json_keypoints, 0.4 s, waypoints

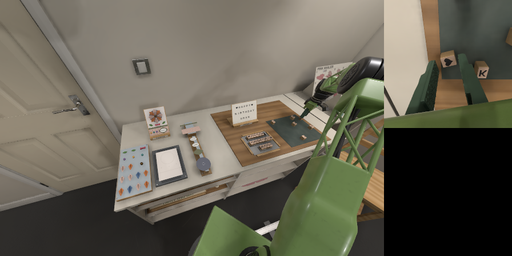R 1069 -98 42, 0 0 -100, -89 46 0, 33. Base. Camera 8 236 687, 59 36 -73, 52 -85 0
{"arm": {"points": [1069.2, -97.8, 162.1, 1092.8, -110.4, 42.2, 1045.7, -86.2, 42.0]}, "base": [0.0, 0.0, 0.000]}

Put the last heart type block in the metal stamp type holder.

{"arm": {"points": [1069.6, -96.7, 141.9, 1093.2, -109.3, 21.9, 1046.1, -85.2, 21.8]}, "base": [-0.1, 0.1, 0.000]}
